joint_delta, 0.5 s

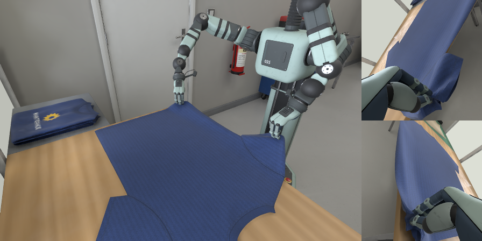R joints 120 42 30 94 12 -20 -81, 536 -224 46, -6 0 -100, 62 78 -4, 0, tips 13 30 105, 18 42 105, 5 43 106, -11 38 102. L joints 135 -9 -36 131 -49 18 -31, 435 254 81, -4 0 -100, -97 26 4, 0, tips 11 -33 104, 18 -40 105, 3 -40 105, -10 -38 103. Torso joints 684. Base. Camera 1072 566 517, -48 -71 -52, -83 56 0

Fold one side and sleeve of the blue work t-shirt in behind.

R493467511436516431524501t505535480i497479489m500489494r500500501 L560486521400551357612500t506467482i497520489m501511494r500500500 B500500500
